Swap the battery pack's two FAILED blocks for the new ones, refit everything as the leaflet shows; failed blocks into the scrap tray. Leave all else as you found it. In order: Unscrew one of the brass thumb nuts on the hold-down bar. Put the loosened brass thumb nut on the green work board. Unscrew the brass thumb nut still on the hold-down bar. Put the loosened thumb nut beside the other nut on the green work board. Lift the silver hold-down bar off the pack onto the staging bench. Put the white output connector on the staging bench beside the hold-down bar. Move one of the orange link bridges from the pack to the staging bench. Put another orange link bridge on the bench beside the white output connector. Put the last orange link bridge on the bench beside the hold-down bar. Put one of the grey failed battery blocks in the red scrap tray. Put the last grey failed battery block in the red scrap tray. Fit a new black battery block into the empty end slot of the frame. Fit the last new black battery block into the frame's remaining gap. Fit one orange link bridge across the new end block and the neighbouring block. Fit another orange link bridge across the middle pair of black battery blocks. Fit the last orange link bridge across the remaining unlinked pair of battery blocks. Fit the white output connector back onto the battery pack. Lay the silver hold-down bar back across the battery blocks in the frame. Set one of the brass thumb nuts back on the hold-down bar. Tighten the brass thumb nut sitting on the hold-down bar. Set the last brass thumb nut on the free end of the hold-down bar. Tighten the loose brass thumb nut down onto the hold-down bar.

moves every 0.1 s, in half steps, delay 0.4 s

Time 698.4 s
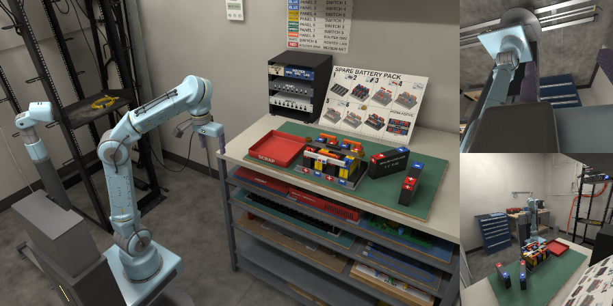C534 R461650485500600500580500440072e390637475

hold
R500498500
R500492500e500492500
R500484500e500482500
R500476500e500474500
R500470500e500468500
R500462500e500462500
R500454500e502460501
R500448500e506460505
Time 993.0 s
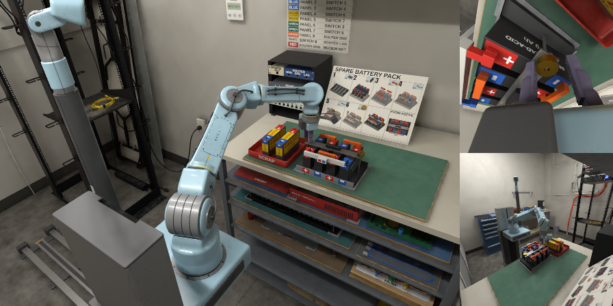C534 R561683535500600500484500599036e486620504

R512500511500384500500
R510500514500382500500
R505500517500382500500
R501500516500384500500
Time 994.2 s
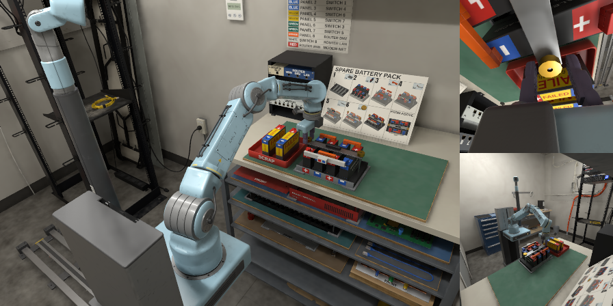C534 R563683541500600500439500421036e500612493

R484502495498382501500
R487498491500382500500
R490500488500386500500
R491500486500386500500
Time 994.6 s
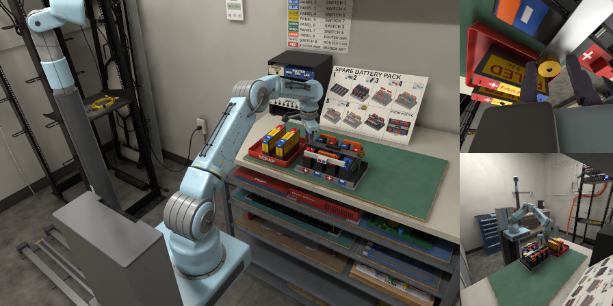C534 R560683542500600500522500403036e503608489

R493500485500388500500
R497500484500388500500
R503498482500388500500
R505500484500388500500
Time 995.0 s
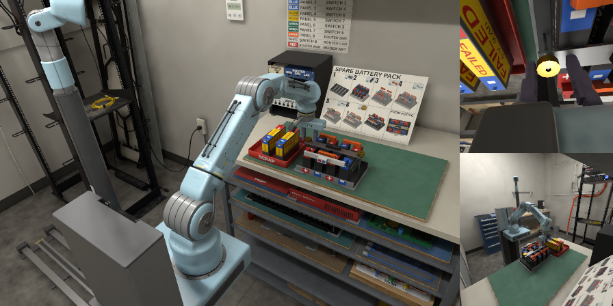C534 R557683540500600500589500455036e506604483

R509500487500388500500
R509500487500392500500
R512502490500394500500
R515502493501398502500
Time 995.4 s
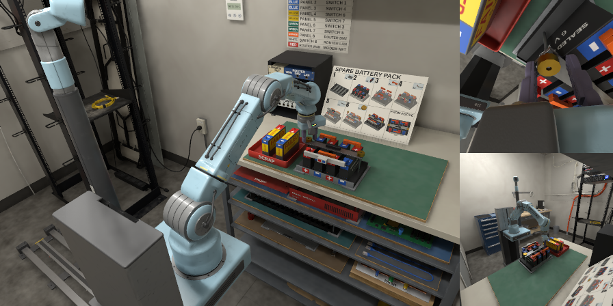C534 R557683536500600500593500538036e511601477

R513500496499404502500
R512500498500420500500
R509500501500444500500
R504500505500472500500
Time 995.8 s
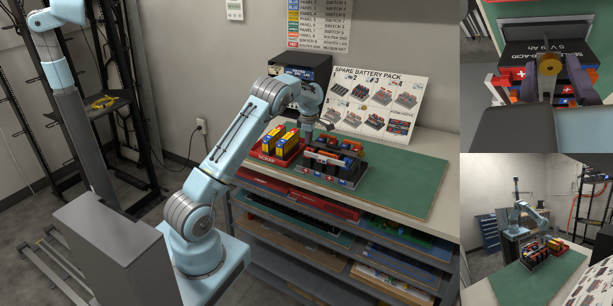C534 R559683534500600500536500593036e516601471

R500500506500494500464
hold
hold
R500500500500500500500
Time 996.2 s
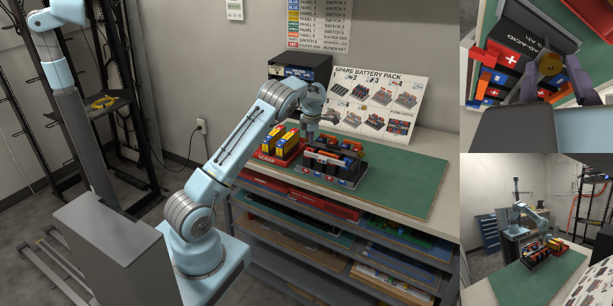C534 R561683534500600500487500599036e521604469

hold
hold
R499500496500512500500
R495500497500538500500
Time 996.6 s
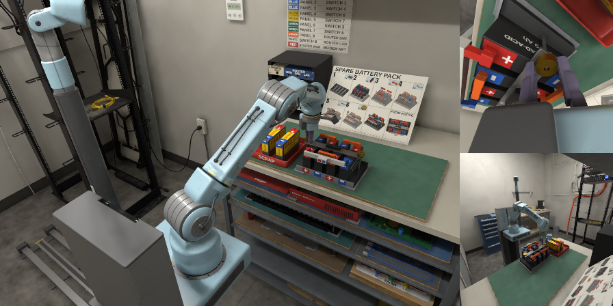C534 R561683535500600500484500599025e521605470

R493500498500566500500
R490500501500588500500
R490500503500602500500
R491500505500606500500
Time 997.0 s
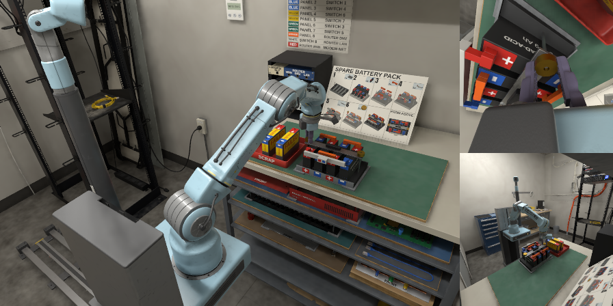C534 R561683535500600500491500600025e521605470

R492500507500606500500
R495500510500608500500
R495500512499612498500
R498500513498612499500
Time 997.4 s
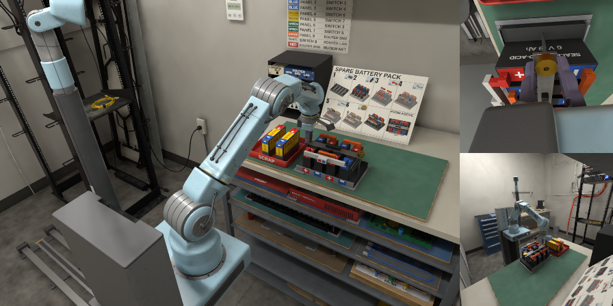C534 R559683535500600500547500588025e517603472

R502500514500612500500
R504500513500610500500
R508500512499614498500
R510500512499618498500
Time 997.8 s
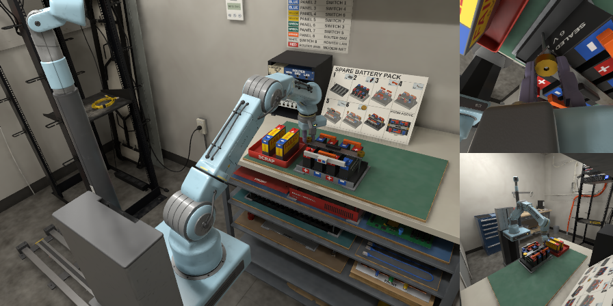C534 R557683537500600500597500526024e511602477

R514500510499616498500
R514500506499616498500
R516500504499616498500
R517500501499614498500
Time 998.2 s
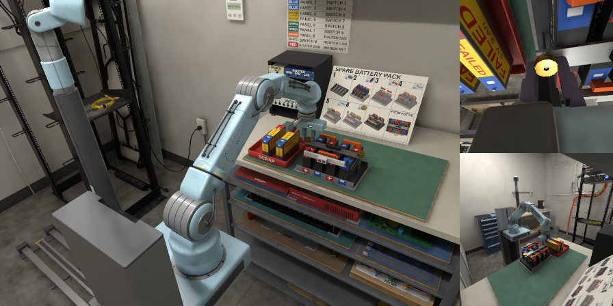C534 R557683539500600500583500444024e507604483

R518500497500616500500
R517500493500618500500
R514500491498616499500e482520524
R511500488498616499500e480520525
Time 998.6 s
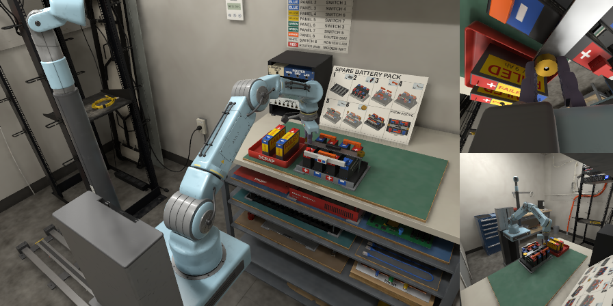C534 R560683541500600500499500400025e503607488

R510500486500616500500
R506500486500618500500
R504500484499616498500
R499500484499616498500
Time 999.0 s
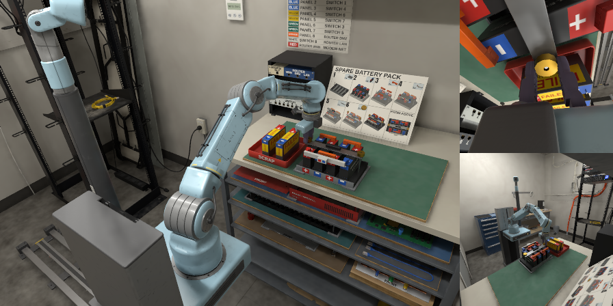C534 R562683540500600500430500429025e500611493

R497500484499618498500
R493500485500618500500
R490500488498616501500
R487500491498616501500
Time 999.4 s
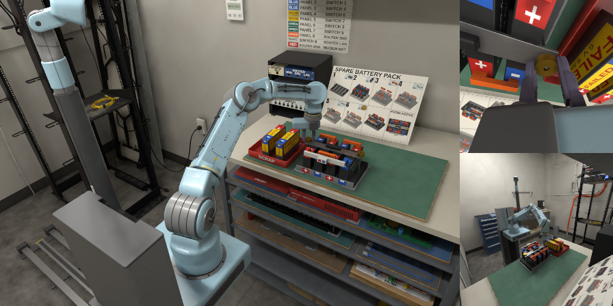C534 R563683538500600500402500519025e495614497

R486500494498616499500e467532529
R486500496498600499500e466546533
R489500497498578501500e473560534
R492500500500546500500e482548524
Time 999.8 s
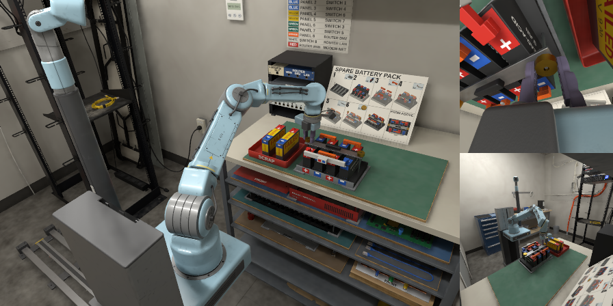C534 R562683535500600501453499588025e490617501

hold
R496500499500504500500
hold
R496500499500500500511
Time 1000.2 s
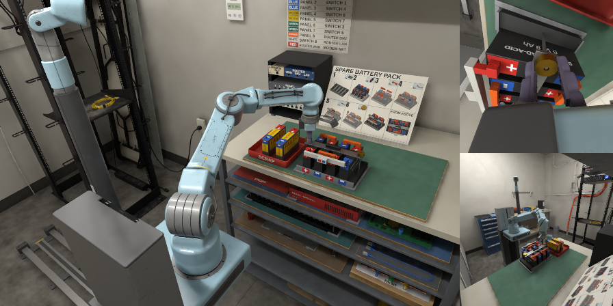C534 R560683535500600500517500598025e483627507

hold
R498500501
hold
hold
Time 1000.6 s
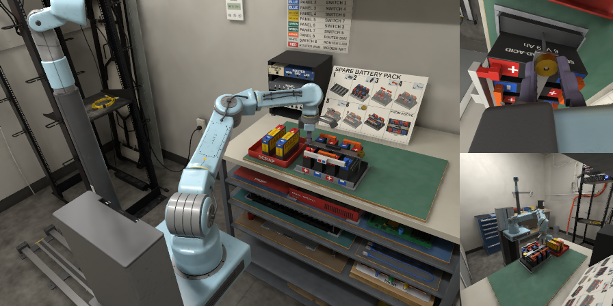C534 R560683535500600500521500598025e482629509

R501492498
R499480496e496498499
R498452494e496500501
R494428495498500501515e498496499
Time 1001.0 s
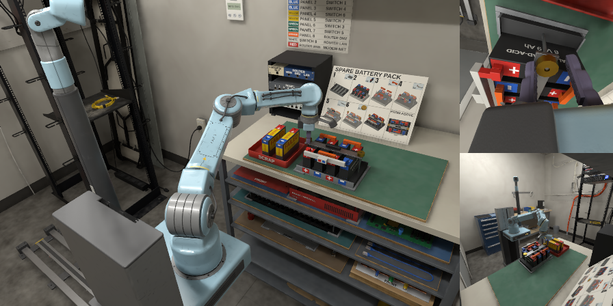C534 R560683535500600500521500598036e482629509

R484412482e485484498
R469408466500500500529e465462496
R457416455e451444490
R456430451500500500511
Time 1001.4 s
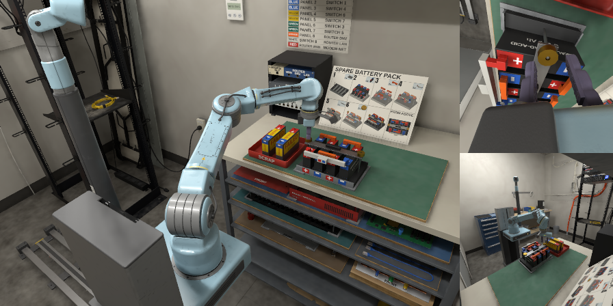C534 R559675534500600500521500598036e482629509

R465452461
R477472474
R490488486
R496496495
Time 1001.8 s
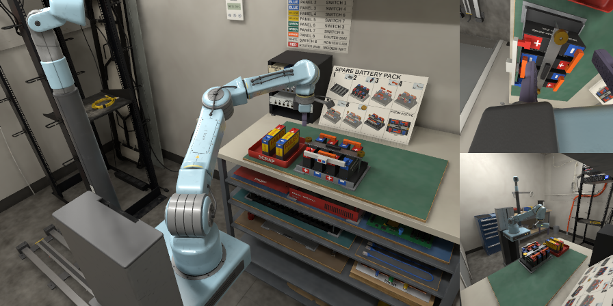C534 R552657526500600501521499598069e475621507

hold
hold
hold
hold
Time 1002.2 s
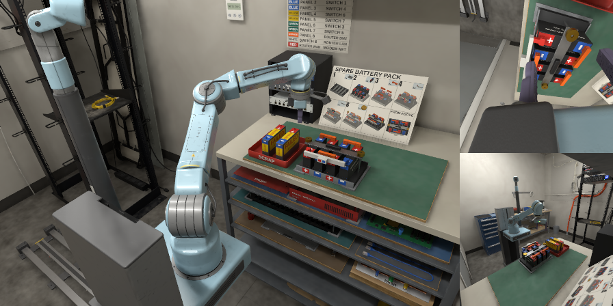C534 R548651521500600500521500598072e469614505

hold
hold
hold
hold
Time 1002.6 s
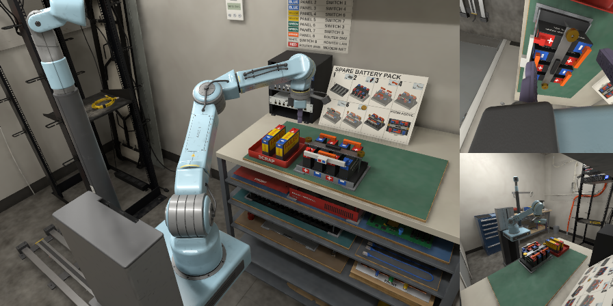C534 R548651521500600500521500598072e469614505

hold
hold
hold
hold
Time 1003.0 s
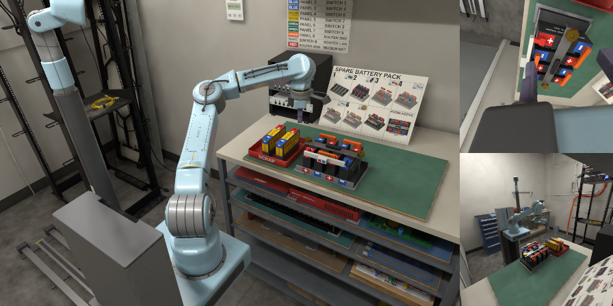C534 R548651521500600500521500598072e469614505

done
